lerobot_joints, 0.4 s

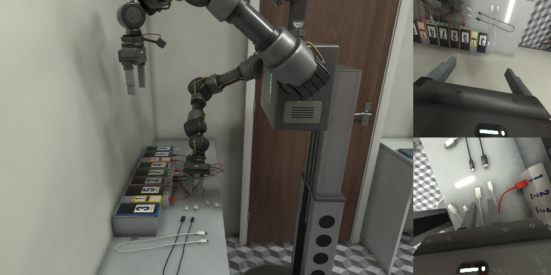R joints 69 16 -120 98 -25 -19 -107, 410 3 860, 5 49 -87, 100 -10 0, 25. L joints 133 12 -126 80 -74 46 151, 571 183 1339, 0 0 -100, 0 100 0, 110. Torso joints 895. Base. Camera 299 1087 1502, 5 -94 -34, -100 -6 0
{"right_j1.pos": 68.7, "right_j2.pos": 15.9, "right_j3.pos": -120.2, "right_j4.pos": 97.5, "right_j5.pos": -25.0, "right_j6.pos": -19.3, "right_j7.pos": -106.7, "right_grip.pos": 23, "left_j1.pos": 133.4, "left_j2.pos": 12.4, "left_j3.pos": -126.2, "left_j4.pos": 80.3, "left_j5.pos": -74.0, "left_j6.pos": 45.6, "left_j7.pos": 150.6, "left_grip.pos": 100, "t1.pos": 895.3, "forward.pos": 0.0, "left.pos": 0.0, "turn_left.pos": 0.0}

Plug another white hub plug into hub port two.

{"right_j1.pos": 68.5, "right_j2.pos": 15.9, "right_j3.pos": -121.3, "right_j4.pos": 95.8, "right_j5.pos": -23.9, "right_j6.pos": -15.2, "right_j7.pos": -112.1, "right_grip.pos": 23, "left_j1.pos": 133.4, "left_j2.pos": 12.3, "left_j3.pos": -126.2, "left_j4.pos": 80.3, "left_j5.pos": -74.0, "left_j6.pos": 45.6, "left_j7.pos": 150.5, "left_grip.pos": 100, "t1.pos": 895.1, "forward.pos": 0.1, "left.pos": 0.0, "turn_left.pos": 0.0}
